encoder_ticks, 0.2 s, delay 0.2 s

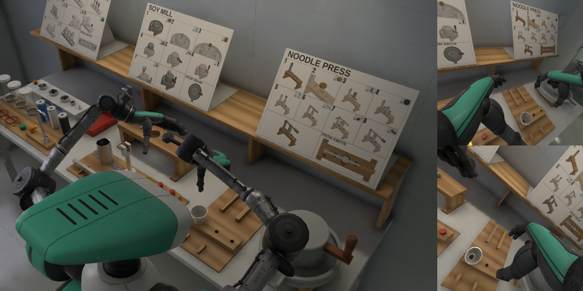R joints 109 6 -77 92 63 -99 81, 491 112 239, -1 0 -100, 100 0 -1, 80, tips 15 -1 124, 23 95 126, 6 94 125, -10 40 66, -21 40 59. L joints 42 72 0 104 111 -77 29, 483 287 294, -12 -69 -71, -99 17 1, 96, tips 15 29 113, 21 -122 113, 4 -123 114, -12 -123 111, -29 -119 90. Torso joints 198. Base. Camera -216 -482 1120, 61 48 -63, 63 -78 0
3294,2113,1168,3095,2762,918,2967,80,15,-1,124,23,95,126,6,94,125,-10,40,66,-21,40,59,2526,2863,2044,3230,3308,1168,2376,96,15,29,113,21,-122,113,4,-123,114,-12,-123,111,-29,-119,90,198,0,0,2048

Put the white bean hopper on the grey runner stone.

3281,2032,1078,3051,2742,985,3042,80,15,-1,124,23,95,126,6,94,125,-10,40,66,-22,40,58,2525,2864,2045,3232,3308,1169,2377,96,14,29,113,21,-123,113,3,-123,114,-12,-123,112,-29,-119,90,198,0,0,2048
